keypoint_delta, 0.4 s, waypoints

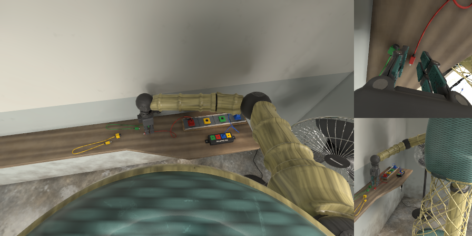R -166 799 493, -7 100 -1, 29 1 -96, 32. Head 1 55. Camera 847, 0 81 58, 100 0 0

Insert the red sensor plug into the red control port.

R500529497502501493498501508 E501500
